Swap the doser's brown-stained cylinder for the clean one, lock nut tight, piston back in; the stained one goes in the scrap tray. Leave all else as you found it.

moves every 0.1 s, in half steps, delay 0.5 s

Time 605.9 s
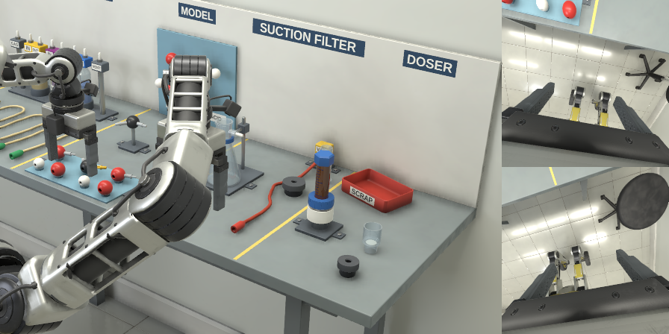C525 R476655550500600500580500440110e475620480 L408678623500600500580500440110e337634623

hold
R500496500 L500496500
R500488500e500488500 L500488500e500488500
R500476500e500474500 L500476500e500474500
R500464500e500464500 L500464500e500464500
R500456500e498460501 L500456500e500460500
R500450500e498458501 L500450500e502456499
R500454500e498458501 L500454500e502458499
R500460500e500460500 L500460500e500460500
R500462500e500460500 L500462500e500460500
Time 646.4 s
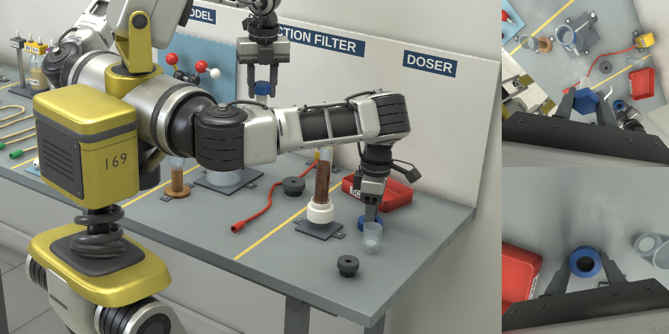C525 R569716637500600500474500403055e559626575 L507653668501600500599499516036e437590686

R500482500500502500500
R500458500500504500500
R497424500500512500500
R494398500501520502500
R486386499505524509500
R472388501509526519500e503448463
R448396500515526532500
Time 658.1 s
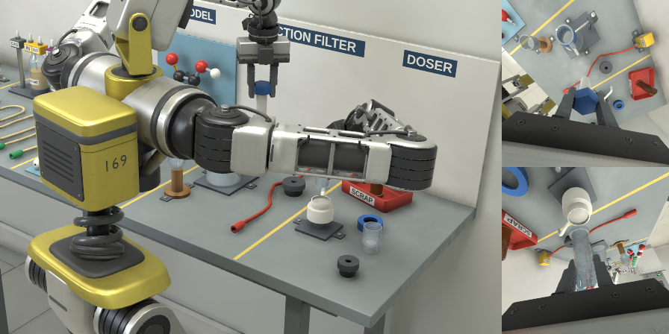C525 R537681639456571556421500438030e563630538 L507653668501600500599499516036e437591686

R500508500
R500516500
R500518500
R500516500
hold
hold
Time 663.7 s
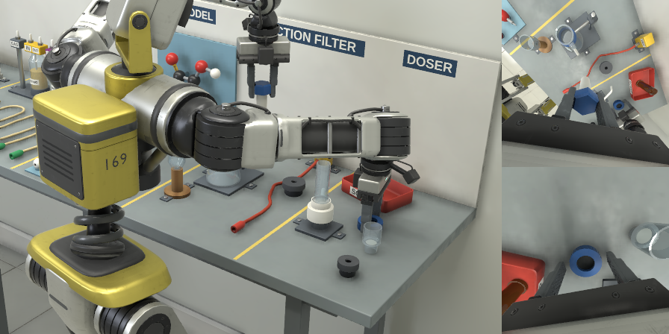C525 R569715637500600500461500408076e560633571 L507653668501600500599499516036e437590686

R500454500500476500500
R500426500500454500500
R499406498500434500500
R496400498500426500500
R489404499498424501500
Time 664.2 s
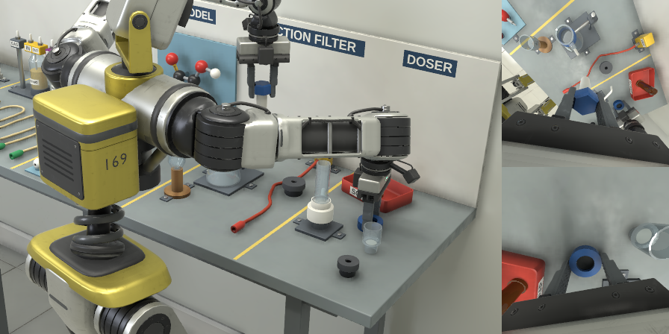C525 R569714637500600500462500407055e560633571 L507653668501600500599499516036e437590686

R480412499498424501500e499456493
R469420498500424500500e498456491
R454430495500424500500
R439438494500424500500
R424450495500424500500
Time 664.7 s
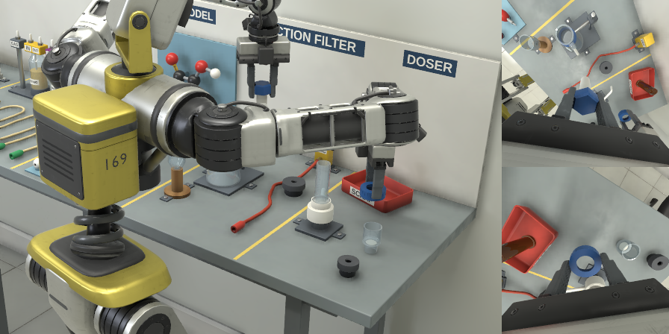C525 R569692637500600500515500401055e561624567 L507653668501600500599499516036e437590686

R414462492500424500500
R423484493498426501500
R442502494498434501500
R468520496498450501500
R486524499500468500500
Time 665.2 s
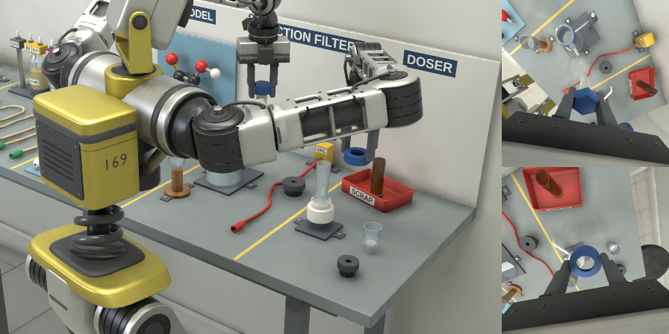C525 R556672636500600501577500436055e561613564 L507653668500600500599500516036e437590686

R497518500500486500500
hold
hold
hold
R500510500
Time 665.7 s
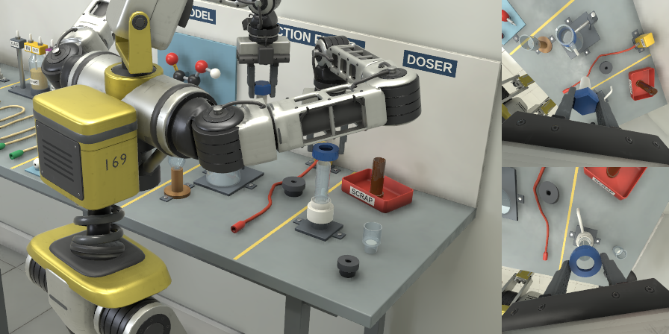C525 R541672634500600500600500492055e561613565 L507653668501600500599499516036e437590686

R498522501500498500500e500502503
R498536501500494500500
R500546500500488500500
R500566500500480500500
R500576500500476500500
R500568500502478499500
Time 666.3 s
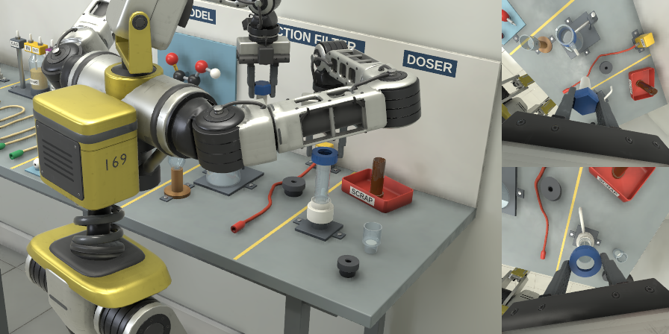C525 R541673635500600500600500493055e561614565 L507653668501600500599499516036e437590686

R500550500502484499500
R500534500
R500524500
hold
R500504500
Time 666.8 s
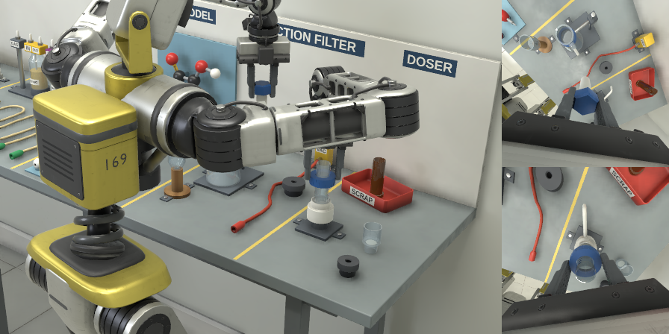C525 R540688635500600499600500508055e561621567 L507653668501600500599499516036e437590686

hold
hold
R500504500500546500500
R500504500500592500500e500500500
R500504500501610502500
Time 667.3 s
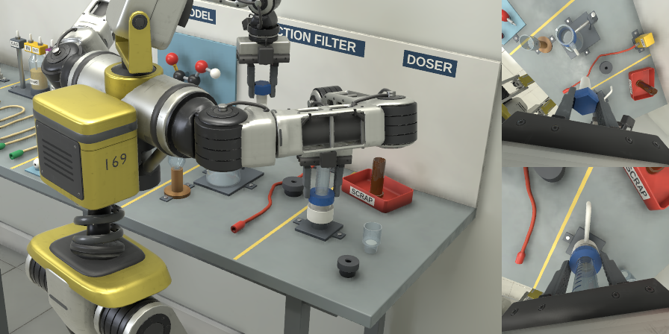C525 R540697635500600500599500515055e561625568 L507653668501600500599499516036e437590686

R500504500501612502500
R500504500500612500500e500500500
R497504500500612500500
R497504500501612502500
R497504500501612502500e500500500 Le499500498
R498504501501612502500
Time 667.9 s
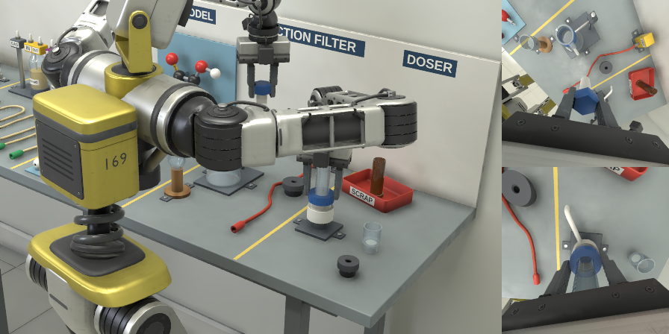C525 R541697635500600500592500462055e561625568 L507652668501600500599499516036e437590686

R498504501501612502500
R498504501501612502500
R498504501501612502500
R497504503500612500500e498498501 Le500502500
R497504503500612500500
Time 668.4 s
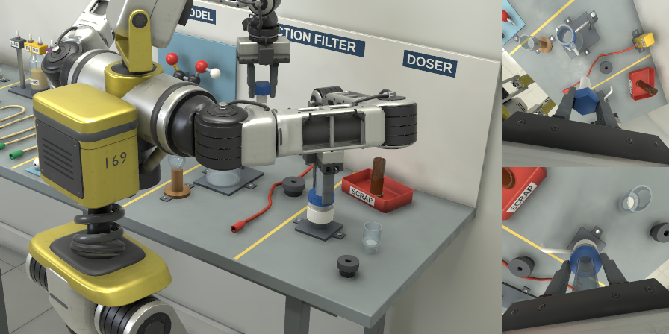C525 R541697634501600500513500401055e561625568 L507653668501600500599499516036e437590686

R498504504503612500500
R500504503503612500500
R500504503502612499500
R500504503500612500500e500498503
R500504503500612500500
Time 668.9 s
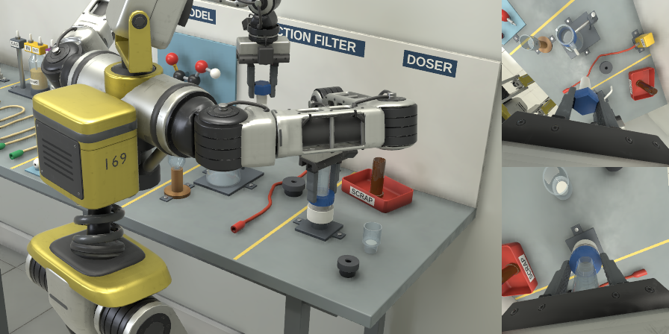C525 R541697634500600499421500439055e561625568 L507653668501600500599499516036e437590686

R500504503502612499500
R501504504502612499500
R501504502500612500500e500500503
R501504502500612500500
R501504502500612500500
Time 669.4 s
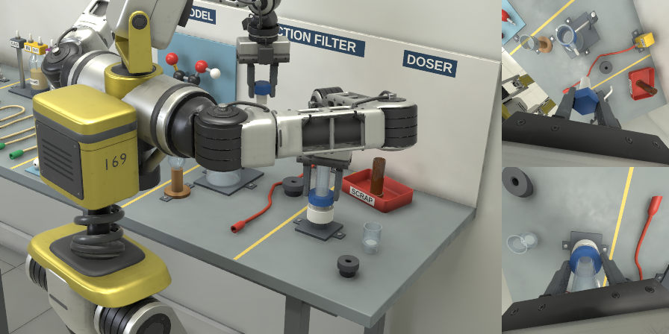C525 R540697634500600500407500538055e561625567 L507652668501600500599499516036e437590686

R501504502500612500500
R501504502500614500500e500500503
R501504502500614500500
R503504500500604500500
R502504499500566500500
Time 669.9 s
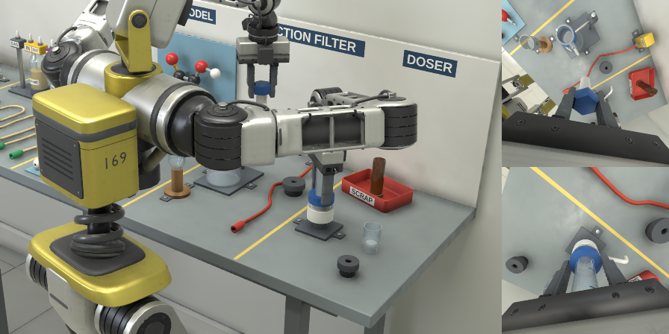C525 R540697634500600500486500599055e561626567 L507653668501600500599499516036e437590686

hold
hold
hold
R500504500500502500510
hold
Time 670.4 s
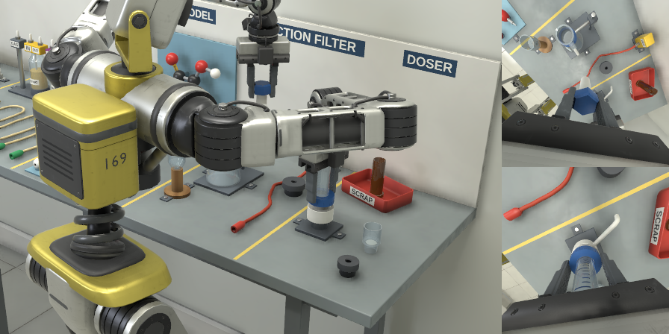C525 R540698635500600500581500559055e561626567 L507652668501600500599499516036e437590686

hold
hold
R500500500500474500500
R502498499500430500500
R502498499500400500500e501494502
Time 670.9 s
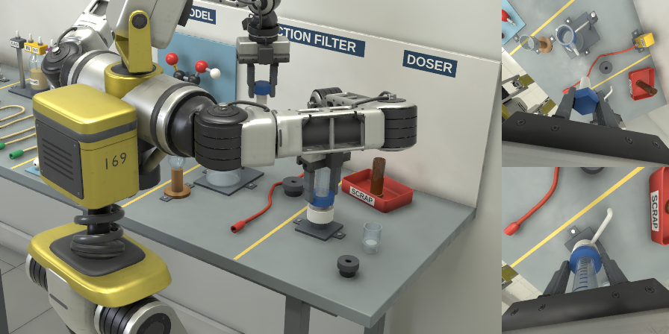C525 R540698635500600500584500555065e561626567 L507653668501600500599499516036e437590686

R500500500500392500500
R498500501500390500500
R500498500500390500500
R500498500500390500500
R500500500500390500500
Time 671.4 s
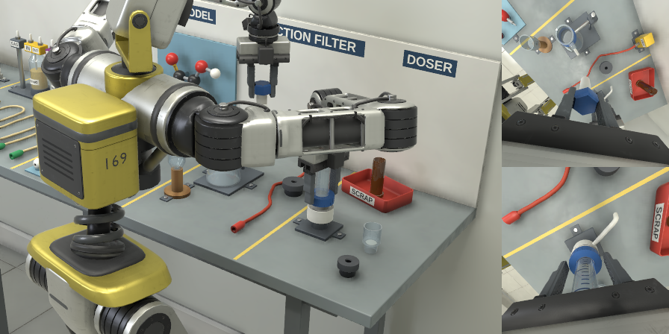C525 R541698635500600500560500580065e561626567 L507653668501600500599499516036e437590686

R500500500500388500500e500496503
R500500500500388500500
R500500500500390500500
R500500500500390500500
R500498500500390500500
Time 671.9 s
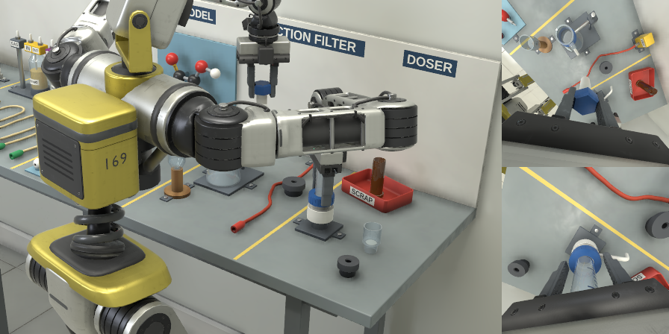C525 R540698635500600500462500592065e561626567 L507653668501600500599499516036e437590686

R500498500500390500500e500494500 Le499500498
R500500500500390500500
R500500500500390500500
R500500500500390500500
R500500500500390500500
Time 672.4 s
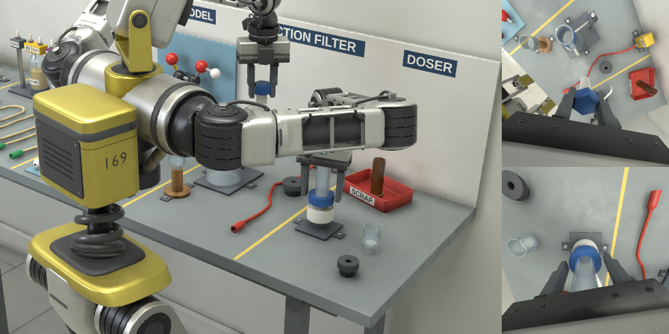C525 R540698635500600500403500523065e561626568 L507653668501600500599499516036e437590686

R500500500500390500500e500494497
R500500500500390500500
R500498500500388500500
R500500500500388500500
R500500500500390500500
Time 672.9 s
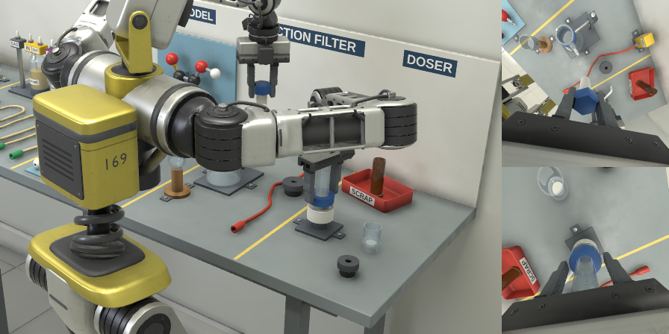C525 R540698635500600500431500428065e561625568 L507653668501600500599499516036e437590686

R500500500500390500500
R500498500500390500500e498494504
R500500500500390500500
R500500500500390500500
R500500500500390500500
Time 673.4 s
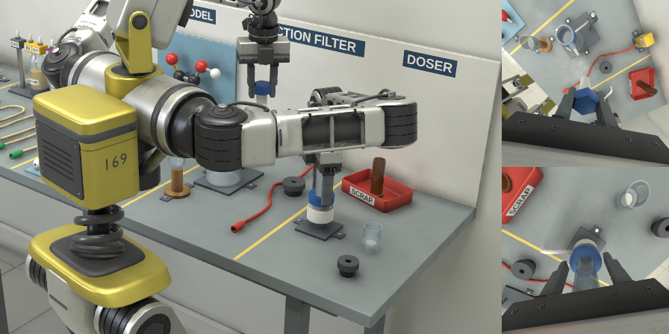C525 R540697635500600500538500408065e561625568 L507653668501600500599499516036e437590686

R500498500500414500500
R500500500500458500500
hold
hold
hold
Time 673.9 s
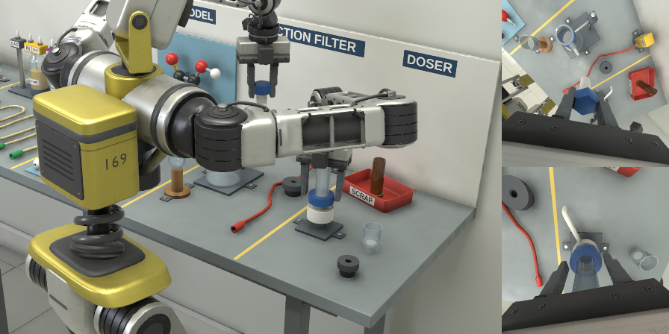C525 R540697635500600500599500486065e561625567 L507653668501600500599499516036e437590686

R500500500499502498478
hold
R500500500500500500500
hold
R500500500500524500500
R500500500500568500500
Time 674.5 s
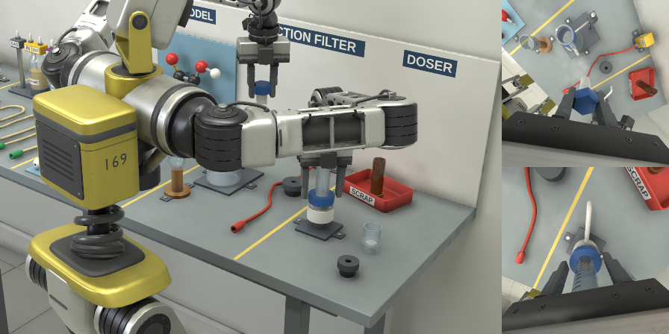C525 R540697635500600500599500515065e561625567 L507653668501600500599499516036e437590686

R500500500500600500500e500498500
R500500500500610500500
R500500500500610500500
R500500500500610500500e498496501
R500500500500610500500
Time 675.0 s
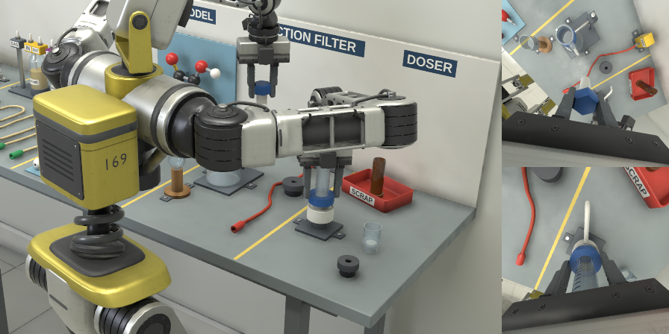C525 R541697635500600500600500508055e561625568 L507653668501600500599499516036e437590686

R500500500500610500500
R498500501500612500500
R498500501500612500500
R498500501500610500500
R498500501500610500500e500496500
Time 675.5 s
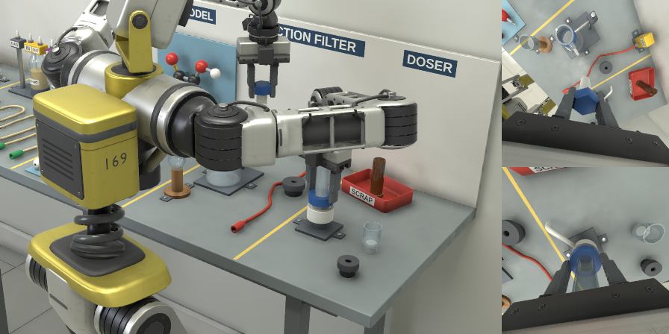C525 R541697635500600500552500415055e561625568 L507653668500600500599500516036e437590686

R498500501500610500500
R498500501500610500500
R500500503500610500500
R500500503500610500500
R500500503500612500500e497496503
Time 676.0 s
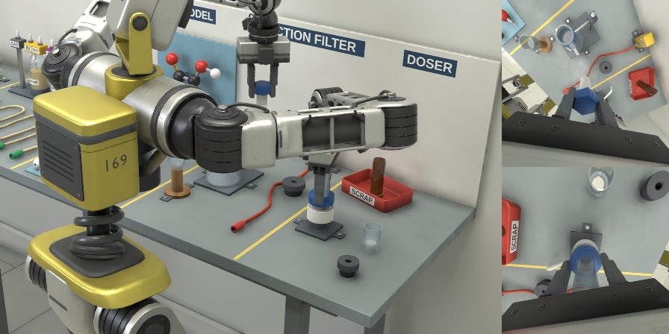C525 R541698634500600500452500412055e561625568 L507652668501600500599499516036e437590686

R500500503500612500500
R500500503500610500500
R500500503500610500500
R501500502500610500500
R501500502500610500500
